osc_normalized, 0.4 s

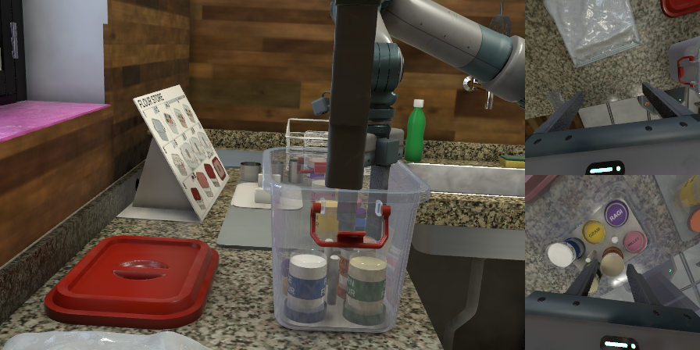R 444 150 105, 0 0 -100, -59 -81 0, 63. L 481 556 310, 0 0 -100, 0 -100 0, 128. Base. Camera 485 1005 392, 13 -96 -23, -99 -14 4

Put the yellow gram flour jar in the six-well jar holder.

[0.005, -0.003, 0.365, 0.000, 0.000, 0.000, 0.02, 0.000, 0.000, 0.000, 0.000, 0.000, 0.000, -1.00, 0.000, 0.000, 0.000]
